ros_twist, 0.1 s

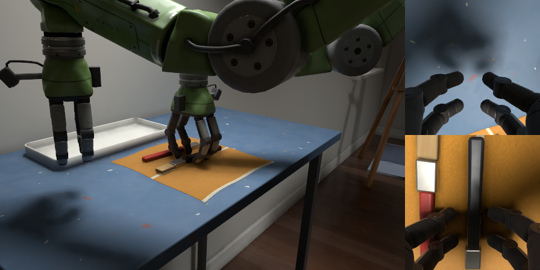R 396 -45 877, -1 0 -100, -99 17 1, 35, tips 18 -26 147, 18 26 147, -18 25 147, -18 -26 147. L 470 214 947, -1 0 -100, 79 -61 -1, 21, tips 18 19 147, 18 -18 147, -18 -18 147, -18 18 147. Base. Camera 41 583 1148, 44 -84 -30, -88 -47 3

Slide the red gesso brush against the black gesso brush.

right_twist: {linear: {x: 0.041, y: -0.015, z: 0.088}, angular: {x: -0.03, y: -0.03, z: -0.13}}
right_gripper: {position: 0.035}
right_thumb: {thumb_x: 0.000, thumb_y: 0.000, thumb_z: 0.000}
right_index: {index_x: 0.000, index_y: 0.000, index_z: 0.000}
right_middle: {middle_x: 0.000, middle_y: 0.000, middle_z: 0.000}
right_ring: {ring_x: 0.000, ring_y: 0.000, ring_z: 0.000}
left_twist: {linear: {x: 0.000, y: 0.000, z: 0.000}, angular: {x: 0.00, y: 0.00, z: 0.00}}
left_gripper: {position: 0.021}
left_thumb: {thumb_x: 0.000, thumb_y: 0.000, thumb_z: 0.000}
left_index: {index_x: 0.000, index_y: 0.000, index_z: 0.000}
left_middle: {middle_x: 0.000, middle_y: 0.000, middle_z: 0.000}
left_ring: {ring_x: 0.000, ring_y: 0.000, ring_z: 0.000}
cmd_vel: {linear: {x: 0.000, y: 0.000}, angular: {z: 0.00}}
